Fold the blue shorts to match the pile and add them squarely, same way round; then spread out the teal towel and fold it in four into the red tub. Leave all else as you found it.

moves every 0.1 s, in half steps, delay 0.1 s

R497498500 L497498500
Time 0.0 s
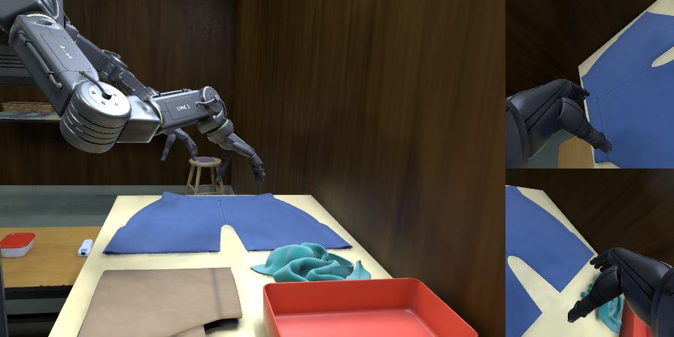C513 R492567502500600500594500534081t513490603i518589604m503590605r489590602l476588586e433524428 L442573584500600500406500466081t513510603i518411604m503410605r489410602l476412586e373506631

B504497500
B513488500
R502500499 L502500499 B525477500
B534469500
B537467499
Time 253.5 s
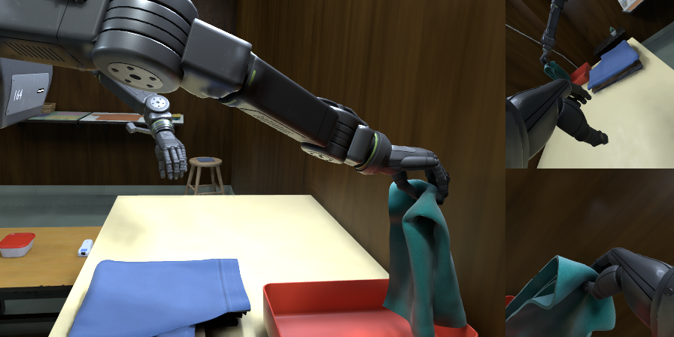C513 R572549413552585509584447514004t509535603i517551606m504552606r489546603l477545592e470498369 L445571521510598482452521585066t512500604i517421605m503421605r489421603l477421590e371494566

R539532508502500490500
R524530503
R508528501
R495524497500502500500
R486522496
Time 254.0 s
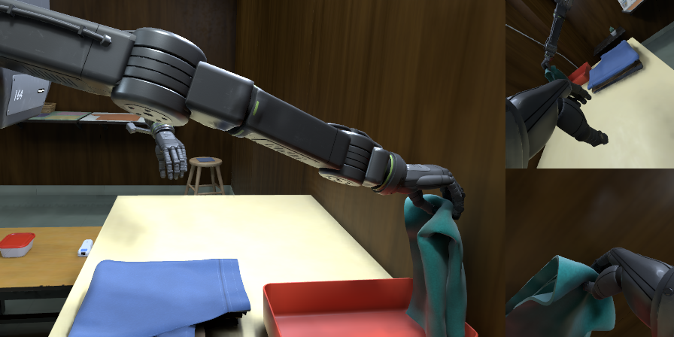C513 R578556415556582510581443514004t509535603i517551606m504552606r489546603l477545592e470507379 L445571521510598482452521585066t512500604i517421605m503421605r489421603l477421590e371494566

R473520494500500506500
R461520492498500510500
R444520488498500513500e499470448
R432522485498500515500
R427528484498500515500
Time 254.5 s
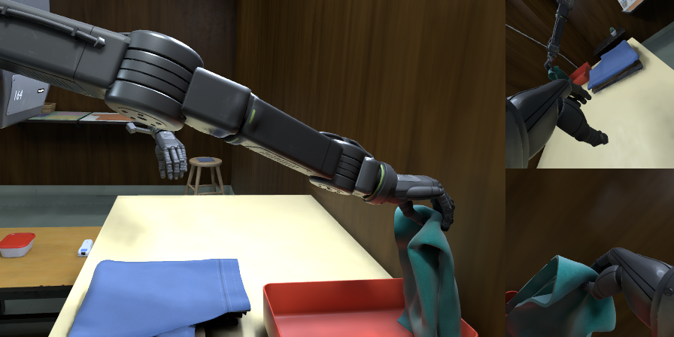C513 R572560414552585509584447515004t509535603i517551606m504552606r489546603l477545592e470504371 L445571521510598482452521585066t512500604i517421605m503421605r489421603l477421590e371494566

R429534485497500518500
R436540487497500518500
R441542490497500518500
R447542491498500515500
R451540489498500513500
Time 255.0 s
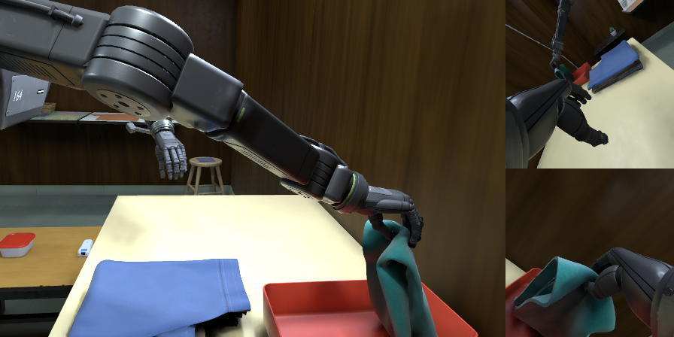C513 R559567412542590507589457515004t509534603i517551606m504552606r489546603l477545592e468502363 L445571521510598482452521585066t512500604i517421605m503421605r489421603l477421590e371494566

R455536491499500511500
R460534490499500511500
R464534492499500511500e500500497
R468532493499500511500e501498502
R478522496e501496504
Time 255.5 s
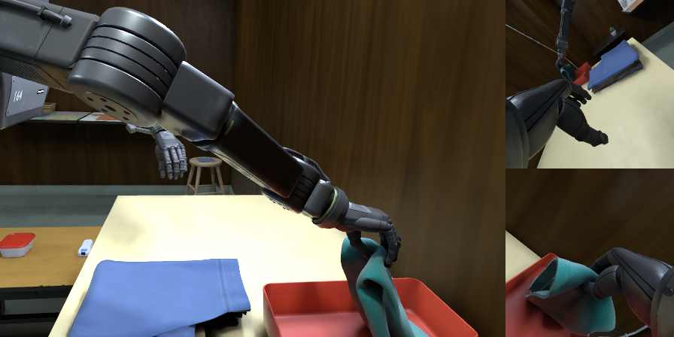C513 R551575410535593506592464516005t509534603i517551606m504552606r489546603l477545592e467502360 L445571521510598482452521585066t512500604i517421605m503421605r489421603l477421590e371494566

Re501498504
R493502498500500503500
hold
R499498498498500501500
hold
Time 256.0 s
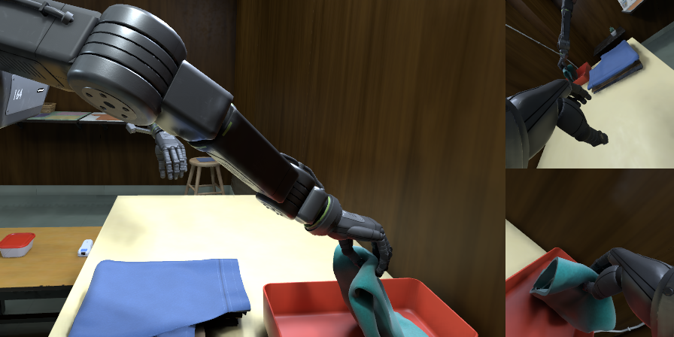C513 R549577410532594506593467516005t509534603i517551606m504551606r489546603l477545592e467502360 L445571521510598482452521585066t512500604i517421605m503421605r489421603l477421590e372494566

hold
hold
R487510498500500503500r501493497
R477522498500500506500
R469534498498500510500
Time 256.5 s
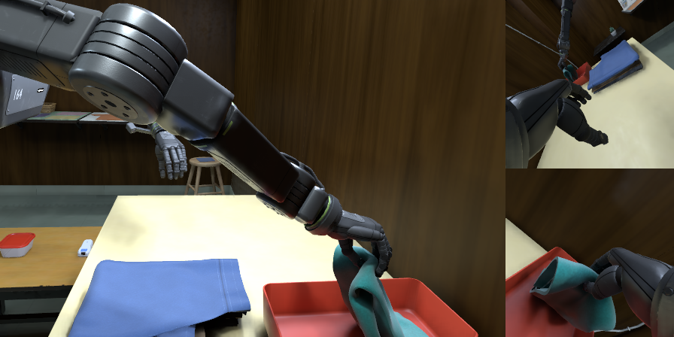C513 R548579410531595505593468517005t510534603i517551605m504551606r489546603l477545592e467502360 L445571521510598482452521585066t512500604i517421605m503421605r489421603l477421590e371494566

R466538498498500510500i499476489
R465540499499502511500t509536477
R463540497499502511500
R466538498499500511500
R466538498498500510500i498476488
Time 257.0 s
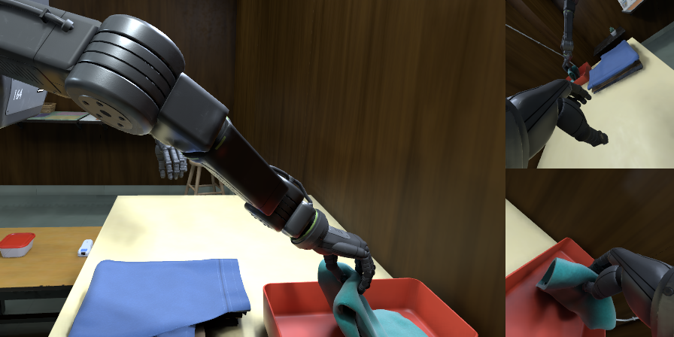C513 R541586410524597504596475516005t510533603i519550606m505551606r489546603l477545592e466505360 L445571521510598482452521585066t512500604i517421605m503421605r489421603l477421590e371494566

R466540498498500510500
R466540498498500510500
R468538496499500508500r501493497
R470538497499500508500t509537476
R472536495498500507500
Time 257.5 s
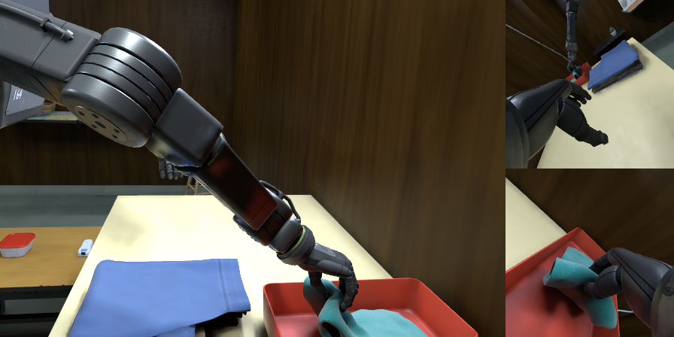C513 R535594409518598503597481517005t510533603i517550606m504551606r489545603l477545592e465508359 L445571521510598482452521585066t512500604i517421605m503421605r489421603l477421590e372494566

R475534495e499514508
R478534496498500504500r502493497
R479532497500500506500
R482530497
R483528496
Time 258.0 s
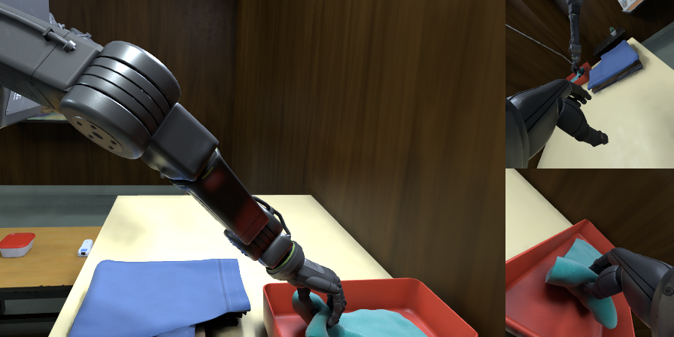C513 R531601409515599502597485517005t510533603i517550606m504551606r489545603l477545592e465511361 L445571521510598482452521585066t512500604i517421605m503421605r489421603l477421590e372494566

R487520498500500503500
hold
R496504498
hold
hold
